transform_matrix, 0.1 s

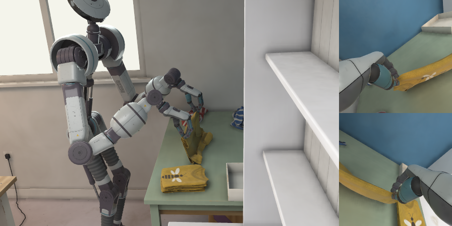R 574 -166 948, 12 0 -99, 99 2 12, 0, tips 22 51 153, 32 67 154, 6 64 154. L 563 203 948, 11 0 -99, -99 -2 -11, 0, tips 22 -52 153, 29 -72 154, 6 -62 154. Base. Camera 970 -1756 1685, -27 90 -35, 96 26 -7
right matrix: -0.020 0.992 0.124 0.574 1.000 0.020 0.001 -0.166 -0.002 0.124 -0.992 0.948; gripper: 0.000; thumb: 0.022 0.051 0.153; index: 0.032 0.067 0.154; middle: 0.006 0.064 0.154
left matrix: 0.024 -0.993 0.112 0.563 -1.000 -0.024 0.003 0.203 0.000 -0.112 -0.994 0.948; gripper: 0.000; thumb: 0.022 -0.052 0.153; index: 0.029 -0.072 0.154; middle: 0.006 -0.062 0.154
base: 0.000 0.000 0.000

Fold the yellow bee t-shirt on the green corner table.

right matrix: 0.002 0.989 0.145 0.585 1.000 -0.002 -0.001 -0.167 -0.001 0.145 -0.989 0.972; thumb: 0.026 0.082 0.140; index: 0.029 0.048 0.146; middle: 0.007 0.056 0.150
left matrix: 0.001 -0.991 0.135 0.583 -1.000 -0.001 0.001 0.202 -0.001 -0.135 -0.991 0.972; thumb: 0.025 -0.082 0.140; index: 0.029 -0.053 0.146; middle: 0.007 -0.053 0.149
